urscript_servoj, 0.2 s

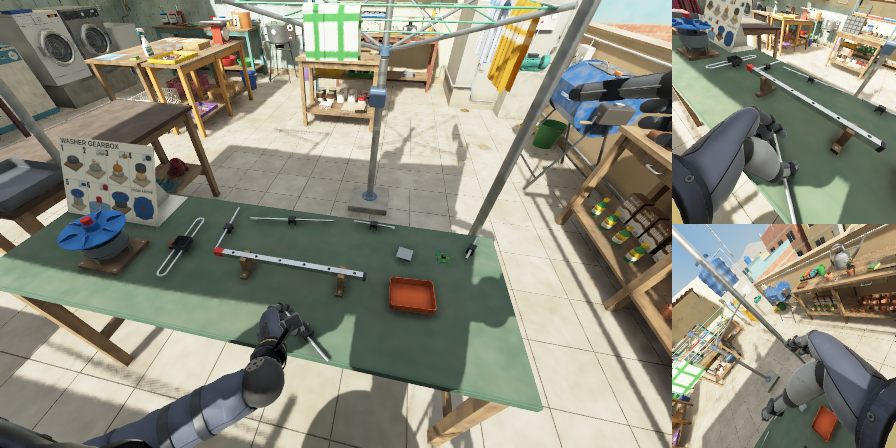R joints 127 63 -79 139 -116 97 -19, 459 -210 634, 81 49 -32, 48 -87 -11, 96, tips 15 -12 123, 21 106 124, 4 106 125, -13 107 122, -28 104 102. L joints -7 35 -43 125 -33 -73 132, 426 174 99, 60 -38 -71, -54 -84 0, 25, tips 15 -19 125, 15 -75 125, 6 -44 74, -10 -40 66, -21 -39 59. Torso joints 824. Base. Camera 130 17 720, 71 14 -69, 20 -98 0
servoj([2.2109, 1.0961, -1.3703, 2.4342, -2.0323, 1.6874, -0.3266]) # right
rq_move(0) # right
set_thumb([0.015, -0.012, 0.123]) # right
set_index([0.021, 0.106, 0.124]) # right
set_middle([0.004, 0.106, 0.125]) # right
set_ring([-0.013, 0.107, 0.122]) # right
set_little([-0.028, 0.104, 0.102]) # right
servoj([-0.1299, 0.6161, -0.7513, 2.1745, -0.5765, -1.2740, 2.3034]) # left
rq_move(188) # left
set_thumb([0.015, -0.019, 0.125]) # left
set_index([0.015, -0.075, 0.125]) # left
set_middle([0.006, -0.044, 0.074]) # left
set_ring([-0.010, -0.040, 0.066]) # left
set_little([-0.021, -0.039, 0.059]) # left
set_torso([0.824])
set_base([0.000, 0.000, 0.0000])

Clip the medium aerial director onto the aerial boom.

servoj([2.2094, 1.0972, -1.3715, 2.4348, -2.0341, 1.6868, -0.3262]) # right
servoj([-0.1727, 0.6193, -0.7708, 2.0873, -0.6432, -1.1839, 2.3878]) # left
set_index([0.015, -0.075, 0.126]) # left
set_little([-0.021, -0.039, 0.060]) # left
